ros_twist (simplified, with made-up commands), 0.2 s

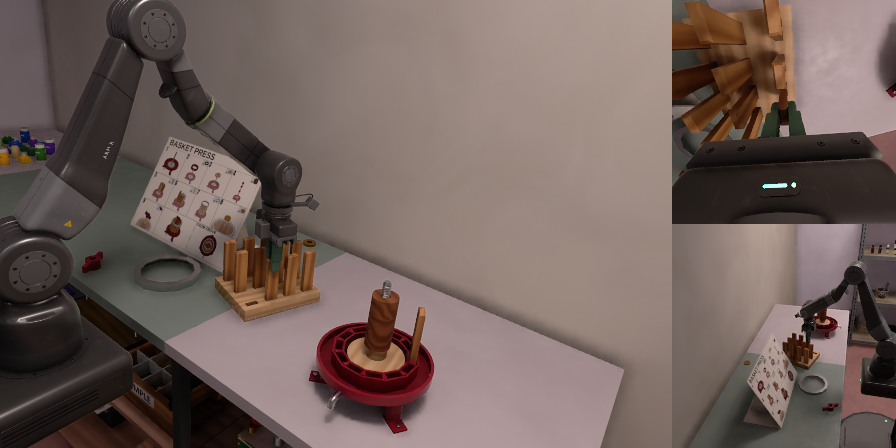R 513 -142 120, -1 0 -100, -30 -95 0, 11. Base. Camera -235 -815 643, 76 52 -38, 60 -79 11

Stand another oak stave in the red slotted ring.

twist: {linear: {x: -0.002, y: -0.001, z: 0.030}, angular: {x: 0.00, y: 0.00, z: 0.00}}
gripper: {position: 0.000}
cmd_vel: {linear: {x: 0.000, y: 0.000}, angular: {z: 0.00}}
